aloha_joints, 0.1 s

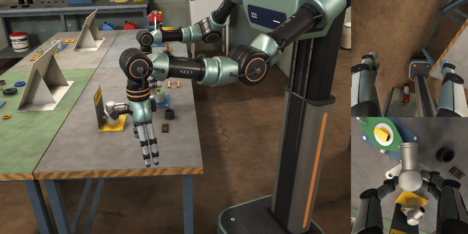R joints 6 41 86 41 -93 -109, 444 -485 137, 0 1 -100, -28 96 1, 41, tips 0 -29 145, 12 30 146, -12 28 146. L joints 52 0 53 0 -104 90, 656 234 259, 0 1 -100, 0 -100 -1, 126, tips 0 75 145, 12 -74 147, -12 -74 147. Torso joints 851. Base. Camera 824 989 745, -29 -84 -46, -94 35 -4
[0.902, 0.001, 0.921, -0.001, -1.823, 1.569, 1.00, 0.000, 0.075, 0.145, 0.012, -0.074, 0.147, -0.012, -0.074, 0.147, 0.104, 0.712, 1.499, 0.711, -1.616, -1.899, 0.32, 0.000, -0.029, 0.145, 0.012, 0.030, 0.146, -0.012, 0.028, 0.146, 0.851, 0.000, 0.000, 0.000]

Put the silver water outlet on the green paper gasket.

[0.903, 0.009, 0.914, 0.009, -1.817, 1.566, 1.00, 0.000, 0.075, 0.145, 0.012, -0.074, 0.147, -0.012, -0.074, 0.147, 0.107, 0.705, 1.510, 0.700, -1.627, -1.892, 0.21, 0.000, -0.002, 0.134, 0.012, 0.008, 0.140, -0.012, 0.007, 0.140, 0.851, -0.001, -0.015, -0.049]
